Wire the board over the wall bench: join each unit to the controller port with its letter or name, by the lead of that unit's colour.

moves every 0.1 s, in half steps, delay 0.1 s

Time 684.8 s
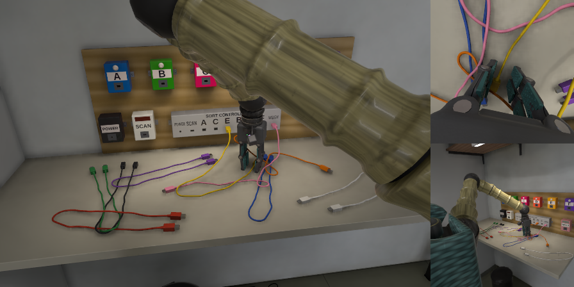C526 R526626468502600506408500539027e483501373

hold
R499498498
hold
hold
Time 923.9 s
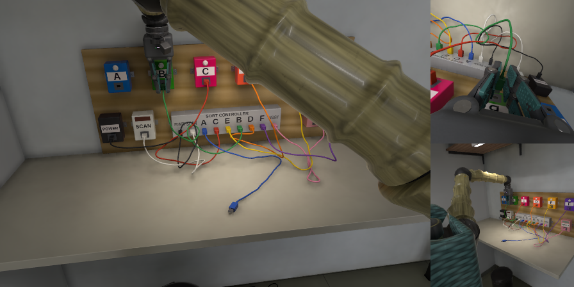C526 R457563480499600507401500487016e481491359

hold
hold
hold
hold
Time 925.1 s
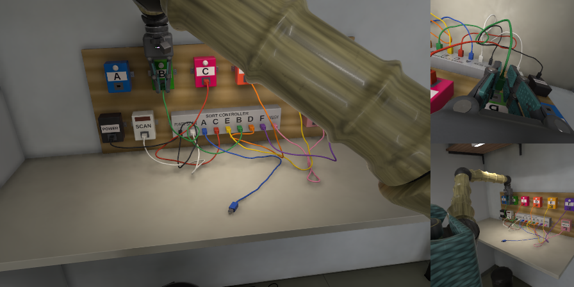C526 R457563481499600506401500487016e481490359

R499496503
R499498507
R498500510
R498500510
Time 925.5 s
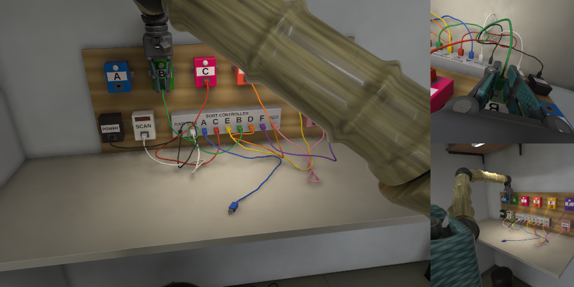C526 R457563482499600506401500487016e481491360

R497498508
R499498507
R501498508
R502498506
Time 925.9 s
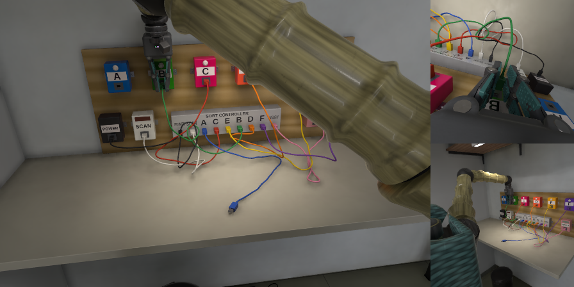C526 R457563484499600506401500487016e482492363

R502498504
hold
R500494500
R498496501
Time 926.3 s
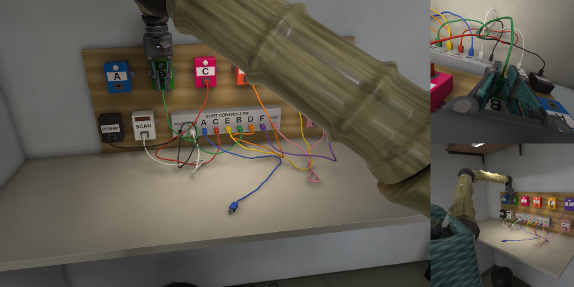C526 R457563485499600506401500487016e483492364

R496498502
hold
R501500502
hold
R501498502
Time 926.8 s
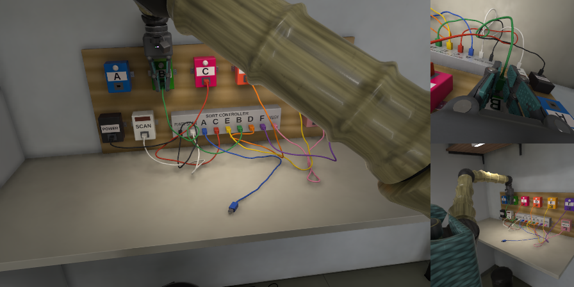C526 R457563485499600506401500487016e483493365

R500496504
R498496510
R497496514
R497498514
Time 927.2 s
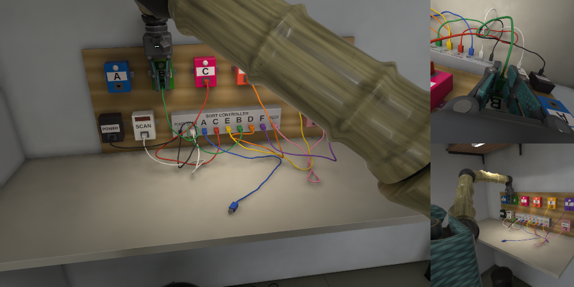C526 R456563486499600505401500488016e483493366

R500500500500500500500
R499498498503500501500
hold
hold
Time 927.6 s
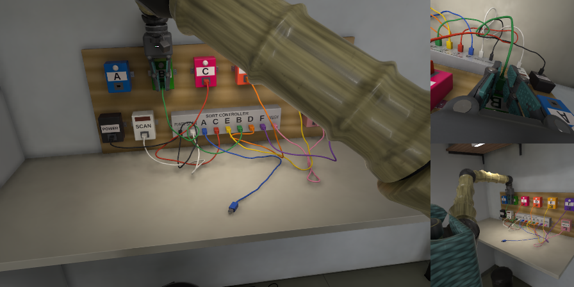C526 R456563486499600505401500488016e483493366

R500498500
hold
hold
R499498498
hold
R500496496
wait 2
R499496503502498499500
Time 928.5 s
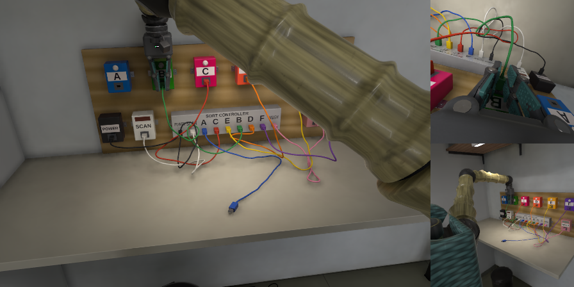C526 R456563486499600506401500488016e483493366

R499496507504498500500
R497496512
R496496517
R496496521
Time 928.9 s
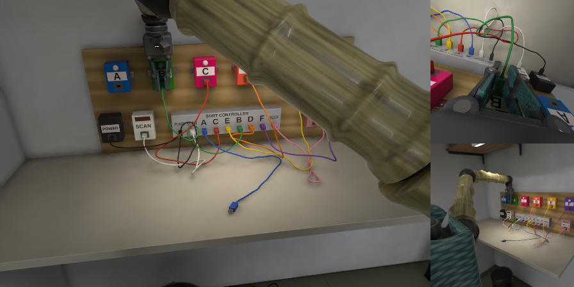C526 R456563486500600506401500488016e483493367

R496496526507498501500
R495496524
R495496528
hold
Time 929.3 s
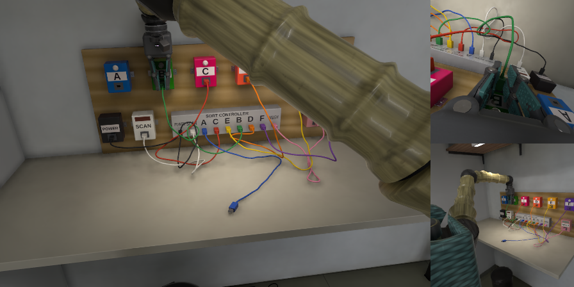C526 R456563488500600504401501487016e484494369

hold
R497498508
R498498494505500502500
R499498492
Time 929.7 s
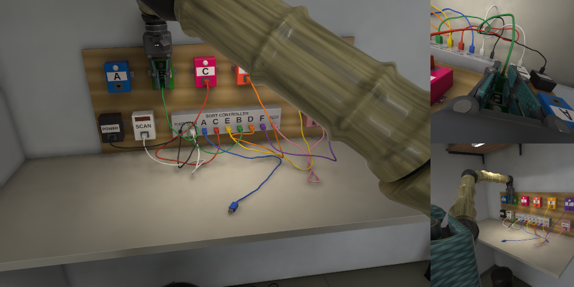C526 R456563488500600505401501487016e484494369

hold
hold
R501496497
hold
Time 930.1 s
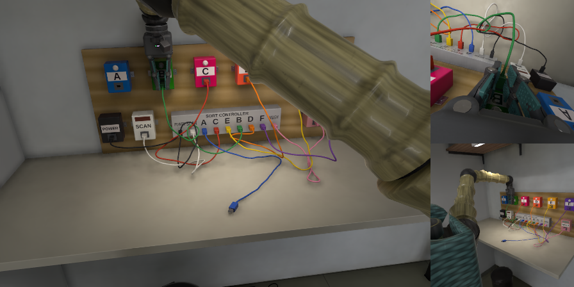C526 R456563488499600507401500487016e484493367

hold
hold
R501498497
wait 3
R498498496500500500526
hold
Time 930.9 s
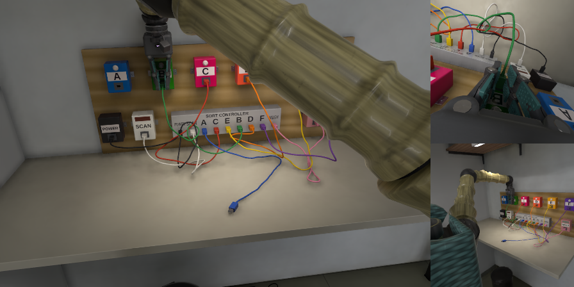C526 R456563488499600507401500487016e484493367

hold
R502498499
R503492497
R504476485500498500500
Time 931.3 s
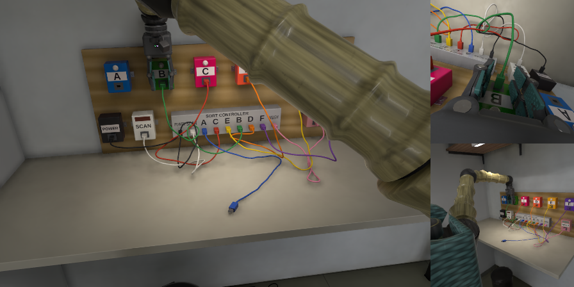C526 R456563488499600507401500487042e484493367

R510460472500492500500
R526462454500476500500
R544476440500460500500e512442442
R554494433500450500500
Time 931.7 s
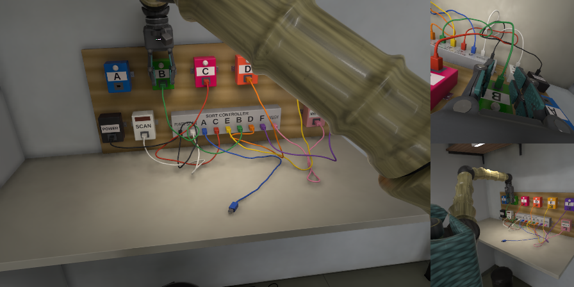C526 R459558483498600506402500479042e486486362

R557512434501442497500
R557532436499434498500
R555544435499430498500e540442467
R552550434499428498500e544446475
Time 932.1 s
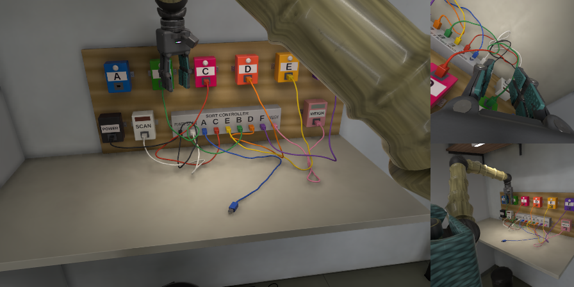C526 R471560469496600506420500440042e492472351

R548552436499426498500e551448487
R549552437499426498500e558448497
R552554438499426498500e563450503
R550554439499426498500e568454512
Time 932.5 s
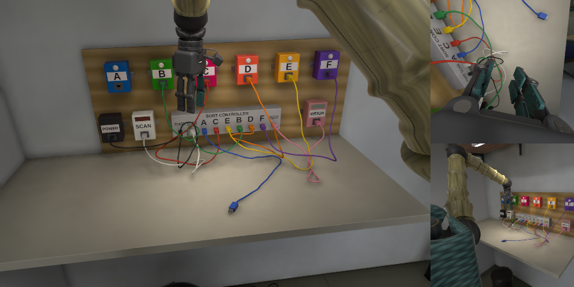C526 R482572455494600503463501407042e503460347

R549554437499426498500e573458517
R549552437499426498500e572462521
R549552437500426500500e575468527
R550554439500426500500
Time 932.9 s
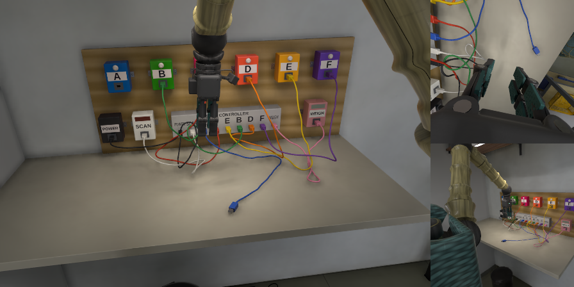C526 R493584442494600500519501402042e519450351

R550554439499428498500
R546552441499430498500
R542548445500436500500e556490533
R534536457500450500500e539496525
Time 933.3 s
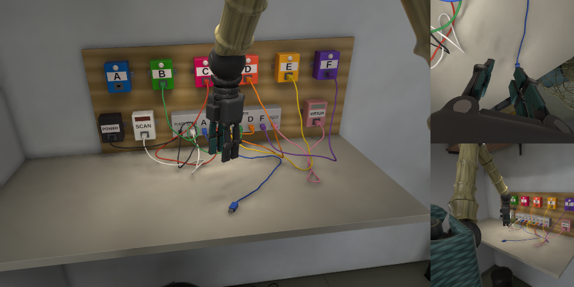C526 R503596429495600497567501426042e535446359

R523522473499468498500e525498518
R512510486499484498500e510500509
hold
hold
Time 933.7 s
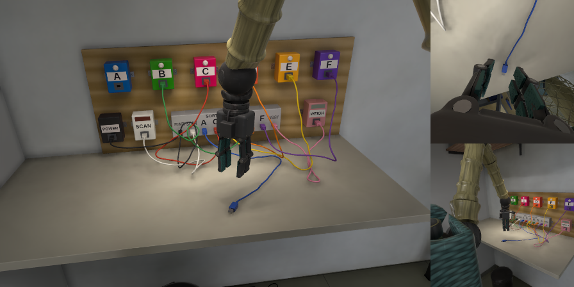C526 R509601423497600495585500447042e541445363

R499498498
hold
R500500500
R501502502
R501502502
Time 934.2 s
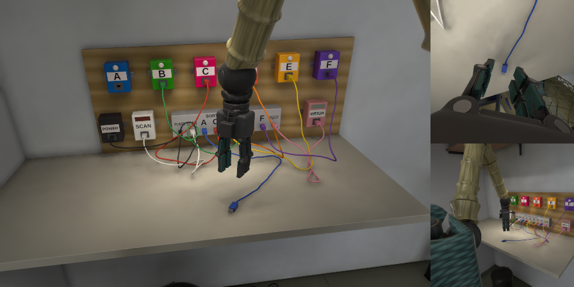C526 R509601423497600495585500447042e541445363

hold
R500500500
hold
R500500500500500500488
R501512497500498500500
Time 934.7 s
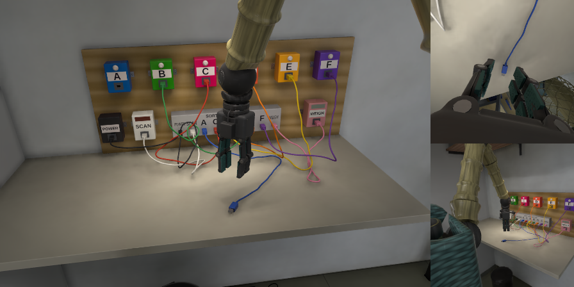C526 R509602423497600495585500447042e541445363

R502530495500496500500
R506550493500492500500
R508564492500490500500
R507568491500490500500
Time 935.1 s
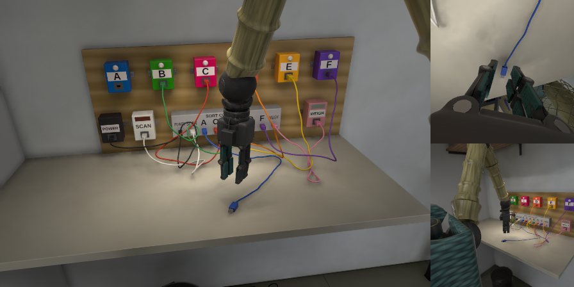C526 R509608422497600495586500450030e540448368

R505562491500492500500
R502550495e486530534
R501540497e486526528
R500528500e492518521
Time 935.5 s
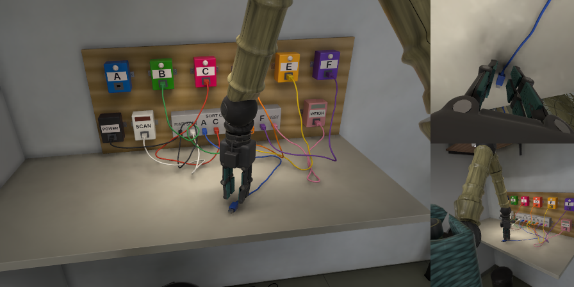C526 R511622421498600495589500454030e537455378

R502516499e495510513
R501506497
R499500498
hold
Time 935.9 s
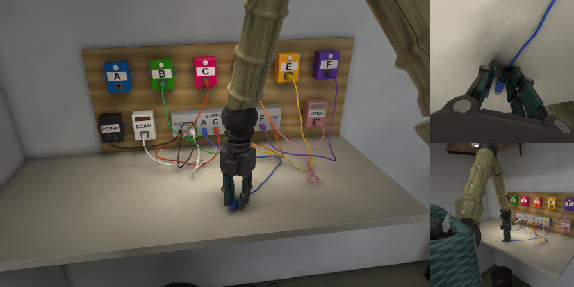C526 R511626421498600495589500454030e536458381

hold
R502500499500498500470
hold
R499500498
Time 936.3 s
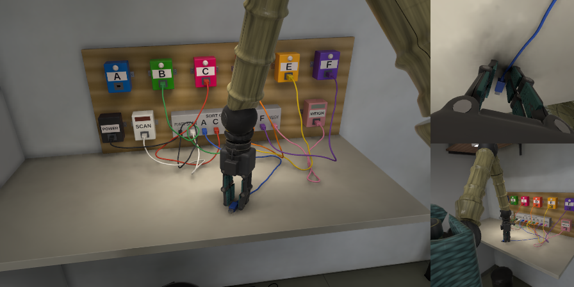C526 R511626421498600495589500455020e536458381

hold
R499498498
R493480499500506500500
R485456500501512502500
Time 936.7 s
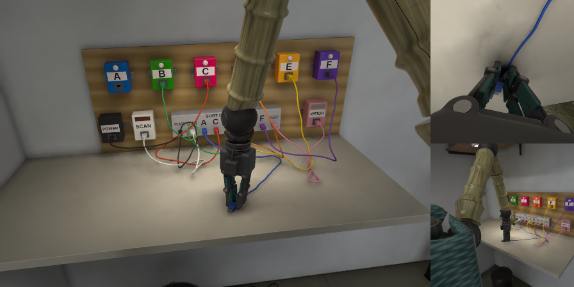C526 R511626421498600495589500455016e536458381

R478434499501516502500
R472420497500520500500e490462430
R463416501499526498500
R454422505499532498500
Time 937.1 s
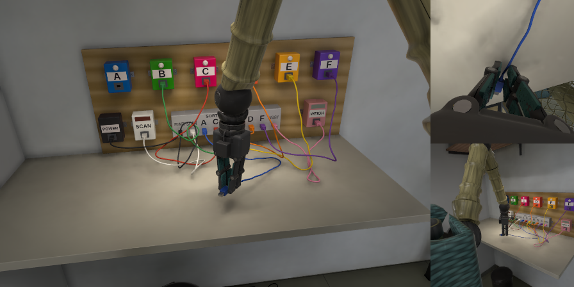C526 R504609421496600496580500440016e535449366

R446432510500540500500
R436438514498548501500
R431442517498552501500e440504437
R431444517500552500500e435510435
